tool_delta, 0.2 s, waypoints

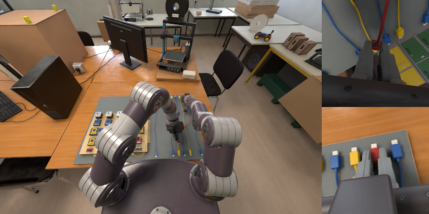R 205 728 679, -2 64 76, 100 0 2, 14. L 108 680 280, 26 85 -45, 80 -46 -39, 14. Base. Camera 759, 0 79 62, 100 0 0

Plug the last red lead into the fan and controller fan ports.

R508500484500495501486 L495500490501502504486 B500500500
